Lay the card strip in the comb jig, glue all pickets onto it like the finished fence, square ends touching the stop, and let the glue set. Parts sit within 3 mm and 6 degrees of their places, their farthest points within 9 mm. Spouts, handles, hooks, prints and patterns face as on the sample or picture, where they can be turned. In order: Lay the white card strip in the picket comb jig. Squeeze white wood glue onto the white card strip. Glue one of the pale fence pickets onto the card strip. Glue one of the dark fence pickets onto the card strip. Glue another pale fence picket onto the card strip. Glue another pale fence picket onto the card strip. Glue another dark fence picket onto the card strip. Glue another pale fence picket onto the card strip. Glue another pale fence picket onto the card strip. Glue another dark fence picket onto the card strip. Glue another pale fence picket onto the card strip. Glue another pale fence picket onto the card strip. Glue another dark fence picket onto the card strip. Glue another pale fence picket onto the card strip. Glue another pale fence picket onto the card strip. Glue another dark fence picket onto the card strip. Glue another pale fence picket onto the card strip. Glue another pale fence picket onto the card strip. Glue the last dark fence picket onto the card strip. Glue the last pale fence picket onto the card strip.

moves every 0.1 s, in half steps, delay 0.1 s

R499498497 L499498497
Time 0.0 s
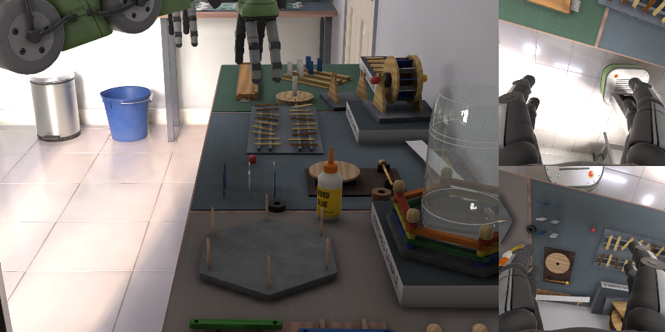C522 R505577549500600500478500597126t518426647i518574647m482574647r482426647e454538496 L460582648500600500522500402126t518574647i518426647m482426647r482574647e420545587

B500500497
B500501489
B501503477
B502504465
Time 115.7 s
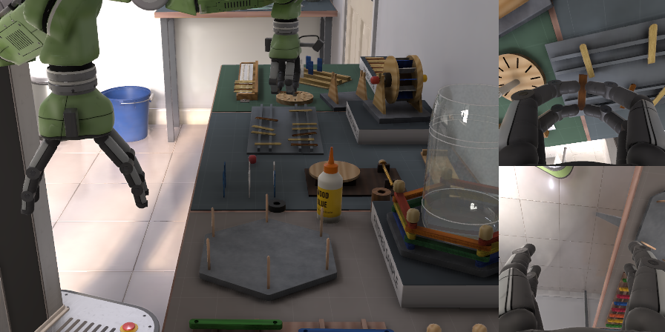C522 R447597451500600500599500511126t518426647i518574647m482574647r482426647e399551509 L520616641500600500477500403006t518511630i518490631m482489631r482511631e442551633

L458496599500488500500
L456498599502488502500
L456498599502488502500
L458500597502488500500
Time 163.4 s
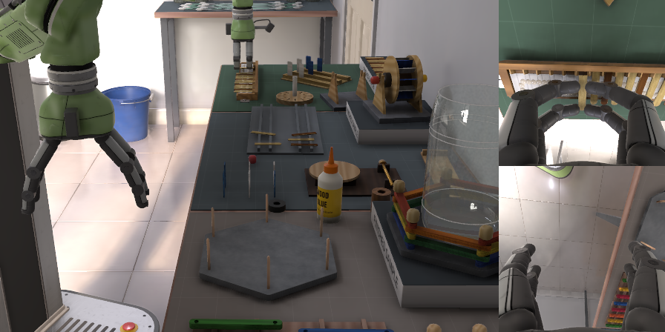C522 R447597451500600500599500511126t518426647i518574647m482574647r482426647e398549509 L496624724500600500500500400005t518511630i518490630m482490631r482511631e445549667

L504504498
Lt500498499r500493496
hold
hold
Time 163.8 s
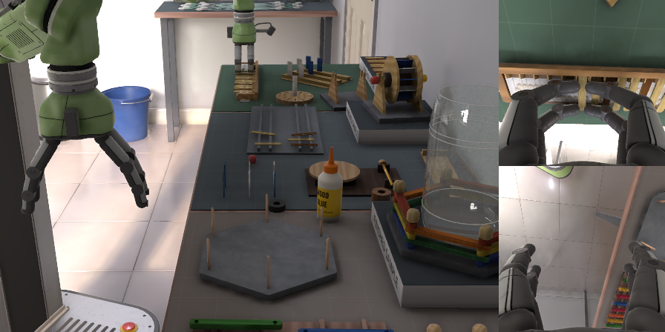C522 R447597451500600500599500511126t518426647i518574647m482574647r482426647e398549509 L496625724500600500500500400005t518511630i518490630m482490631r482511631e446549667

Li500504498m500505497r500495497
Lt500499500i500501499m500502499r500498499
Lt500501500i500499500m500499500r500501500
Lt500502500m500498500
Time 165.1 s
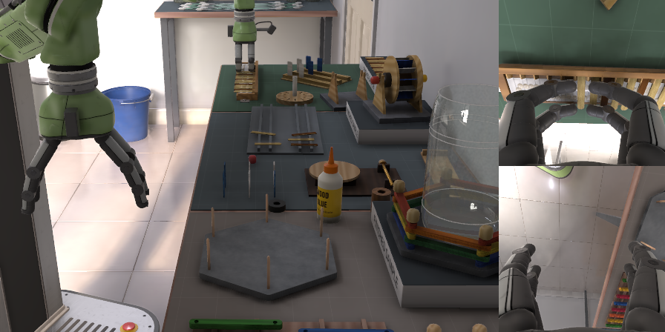C522 R447597451500600500599500511126t518426647i518574647m482574647r482426647e398549509 L497622723500600500500500400015t518516630i518485631m482486631r482514631e445548665

L499460422500520500500
L500470402500532500500i500501500e472512436
L499482392500550502500e470516434
L499488390498564502500e468514436
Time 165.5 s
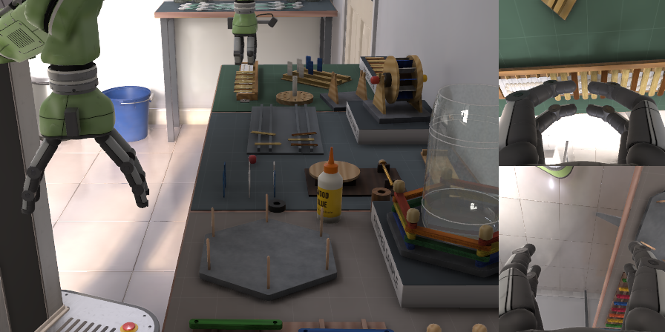C522 R447597451500600500599500511126t518426647i518574647m482574647r482426647e398549509 L497615706501600501483501401013t518514630i518485631m482485631r482514631e439550652

L501494390498574500500e468512442
L503498392498576500500e469512446
Re500498500 L505500389498578500500e471522452
L507498389498578500500
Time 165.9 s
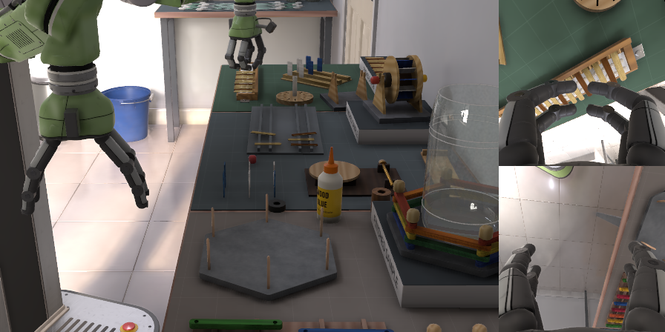C522 R447597451500600500599500511126t518426647i518574647m482574647r482426647e398549509 L498614684500600501437501423013t518514630i518486631m482485631r482514631e432553641

L509498391498578502500
L513498391498578502500
L517500393498580500500
L523498394498580500500
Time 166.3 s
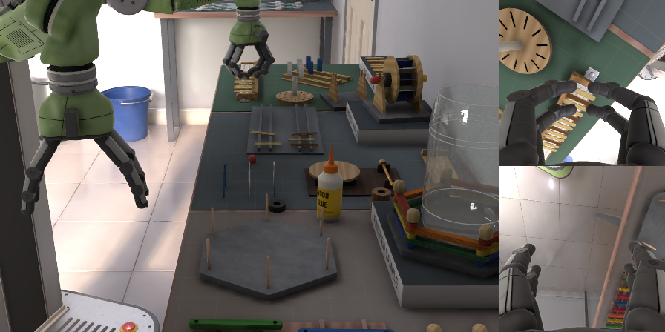C522 R447597451500600500599500511126t518426647i518574647m482574647r482426647e398549509 L501614661500600501405500468012t518514630i518486631m482485631r482514631e428555634

L527498394498578500500
L529500394498576500500
L534500396498578500500
L536498400498578500500
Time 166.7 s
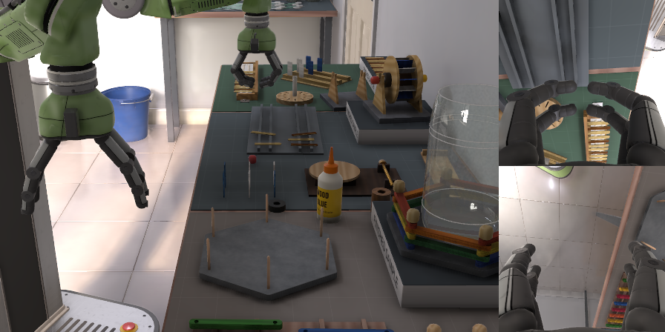C522 R447597451500600500599500511126t518426647i518574647m482574647r482426647e398549509 L507614639500600501403500523012t518514630i518486631m482485631r482514631e431556630

L540498401498578500500
L544498401498576500500
L546500401498576500500
L546502403498572498500
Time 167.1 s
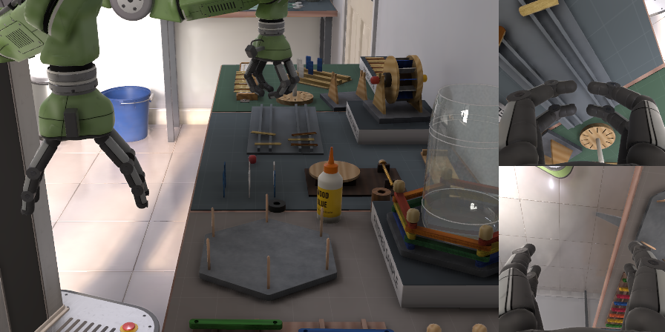C522 R447597451500600500599500511126t518426647i518574647m482574647r482426647e398549509 L516614618500600501430499571012t518514630i518486631m482485631r482514631e441556624

L546506405498562498500
L544512407498550498500
L541526413500534500500
L535536426500518498500
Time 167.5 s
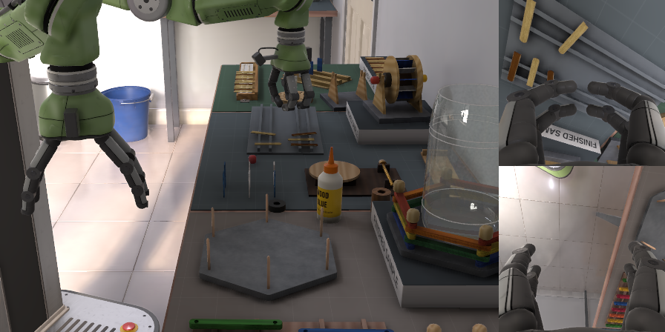C522 R447597451500600500599500511126t518426647i518574647m482574647r482426647e398549509 L525616598500600500465500594012t518514630i518486631m482485631r482514631e452555617

L523540450498506498500
L511538477
L502530496
L500520502
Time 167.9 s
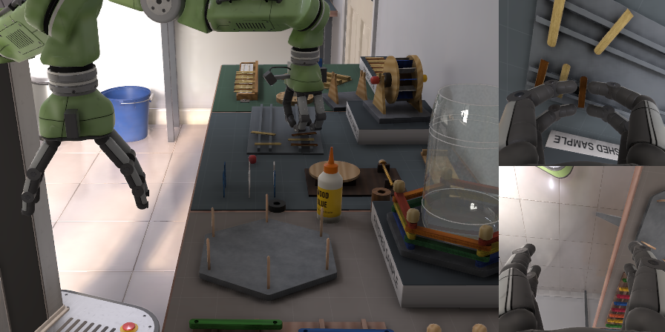C522 R447597451500600500599500511126t518426647i518574647m482574647r482426647e398549509 L530624589499600500470499595012t518514630i518486631m482485631r482514631e457555613

L498510504
hold
hold
hold
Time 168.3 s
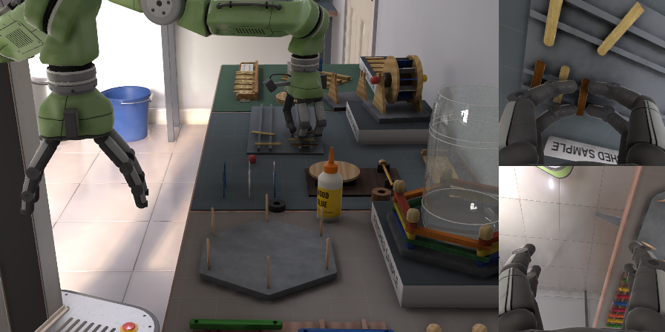C522 R447597451500600500599500511126t518426647i518574647m482574647r482426647e398549509 L530626589500600500470500595012t518514630i518486631m482485631r482514631e457556613

hold
L498500502
hold
hold
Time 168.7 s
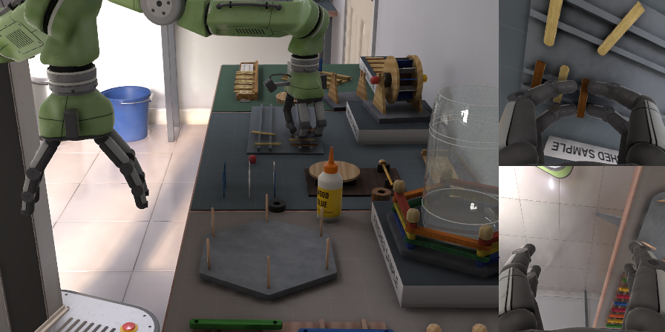C522 R447597451500600500599500511126t518426647i518574647m482574647r482426647e398549509 L530626589500600500470500595012t518514630i518486631m482485631r482514631e457556613

hold
Lm500500499
hold
L498496502
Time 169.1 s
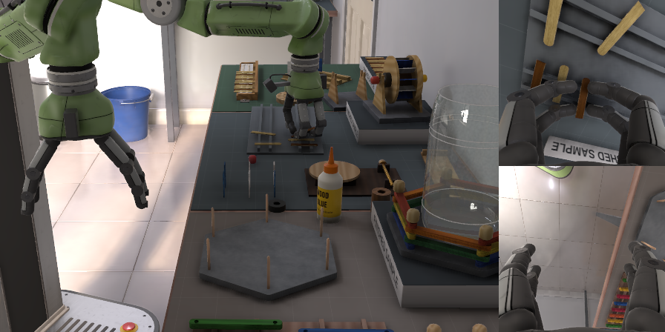C522 R447597451500600500599500511126t518426647i518574647m482574647r482426647e398549509 L530626589500600500470500595012t518514630i518486631m482486631r482514631e457556613

L498488502i500499499
L496480502500504500500
L494474502500516500500
L492482504500522500500
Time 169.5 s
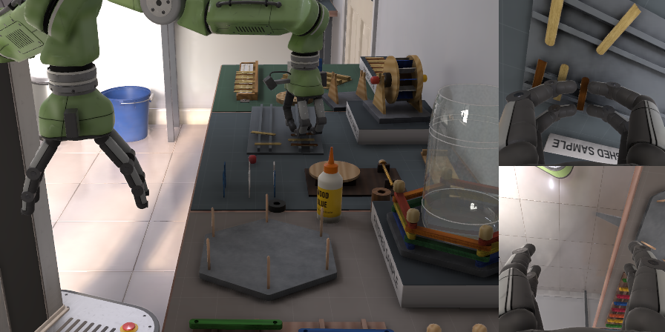C522 R447597451500600500599500511126t518426647i518574647m482574647r482426647e398549509 L529624589500600500472500596013t518514630i518485630m482486630r482514631e456555613

L496502502500514500500i500500501
L496522502500506500500
L498522502
L500514502
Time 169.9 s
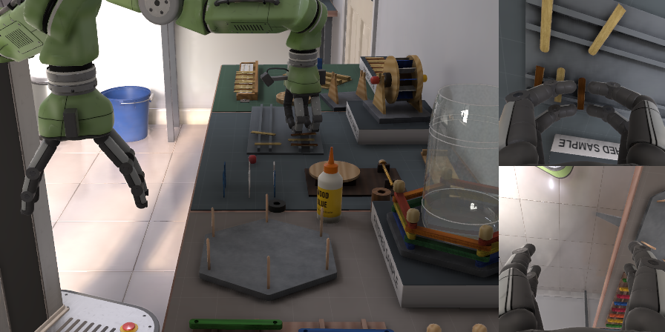C522 R447597451500600500599500511126t518426647i518574647m482574647r482426647e398549509 L529625589500600500481500598013t518514630i518485631m482486630r482514631e455557614

L500506502
hold
hold
Lt500496500i500505499m500504500r500496500
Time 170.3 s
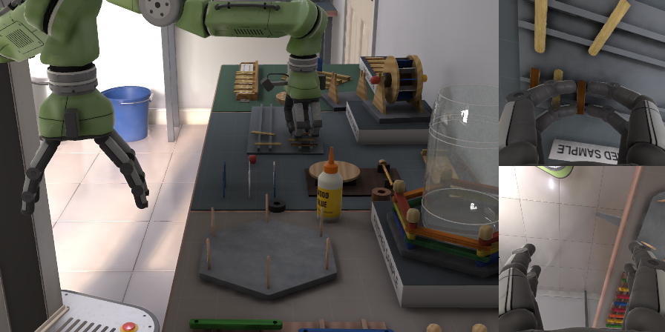C522 R447597451500600500599500511126t518426647i518574647m482574647r482426647e398549509 L529626590500600500481500598013t518514630i518485631m482486630r482514631e456557614

Lt500495500r500495500
Li500505500m500504500r500495500
Lt500497500i500505500m500505500r500495500
Lt500501500i500501500m500501500r500499500
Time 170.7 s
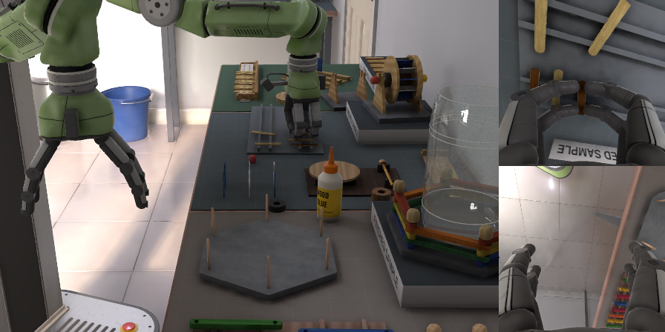C522 R447597451500600500599500511126t518426647i518574647m482574647r482426647e398549509 L529626589500600500481500598005t518510631i518489631m482489631r482510631e456557614

Lt500499498i500504497m500504497r500496497
L498496502t500498497i500505496m500505496r500494496
L498486502m500505497r500495497
L495474512i500504498
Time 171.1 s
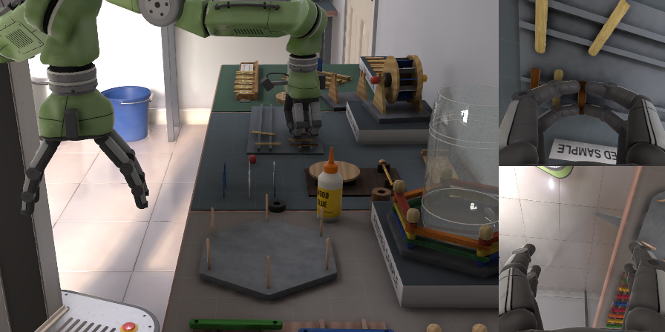C522 R447597451500600500599500511126t518426647i518574647m482574647r482426647e398549509 L529625589500600500481500598006t518511630i518490630m482489630r482511631e455557614

L488464535t500497499
L484462561
L479468585
L474476600500502502500
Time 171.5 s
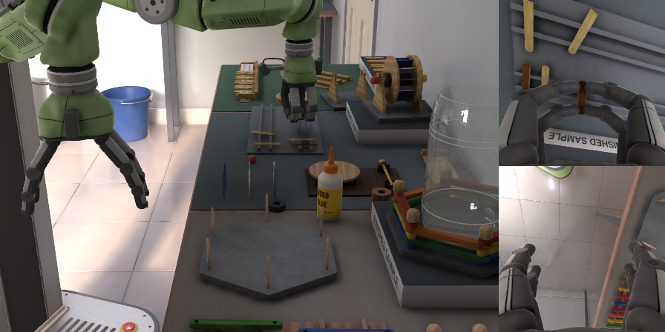C522 R447597451500600500599500511126t518426647i518574647m482574647r482426647e398549509 L526618600501600500481500598005t518511630i518489631m482489630r482511631e451556619

L473482606500504502500
L473486606500506500500
L473490606502506500500
L473494606502506502500
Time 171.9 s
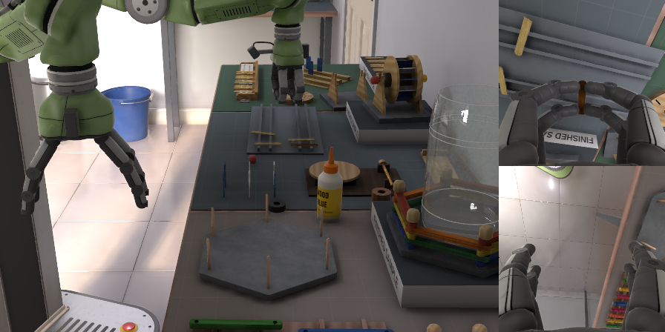C522 R447597451500600500599500511126t518426647i518574647m482574647r482426647e398549509 L521615622501600499484501599005t518511630i518489631m482489630r482511631e443558627

L473496606502506502500
L473496606502506500500
L473496608
L473498608500504500500
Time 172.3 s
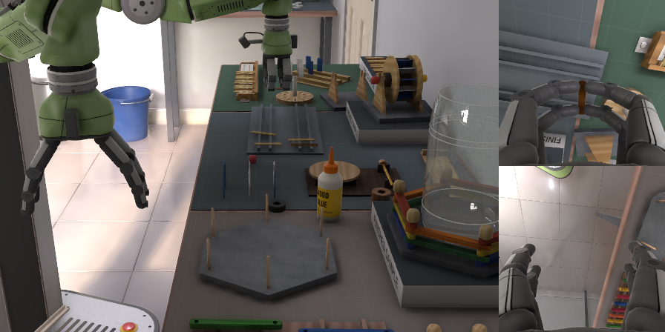C522 R447597451500600500599500511126t518426647i518574647m482574647r482426647e398549509 L515614644500600500488500599005t518511630i518489631m482489630r482511631e439559633

L473498606500506500500
L473500606502506500500
L473500606502506500500
L473498606502506500500
